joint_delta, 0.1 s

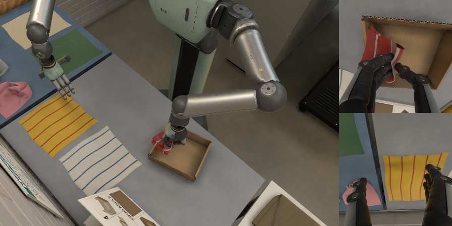R joints 97 43 -113 86 -71 6 46, 576 -305 126, 1 1 -100, 4 100 1, 126, tips 0 -76 145, 23 74 146, 0 74 146, -23 74 147. L joints 99 52 -122 117 -65 -6 74, 438 276 92, 0 0 -100, -21 98 0, 0, tips 0 7 144, 23 -13 147, 0 -11 149, -23 -12 146. Torso joints 790. Base. Camera 903 499 1202, -44 -26 -86, -62 78 8

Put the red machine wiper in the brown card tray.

Rt500500500i500501500r500500500 L493501498495506494494500t500489494i500500500m500515494r500501500 B500500500
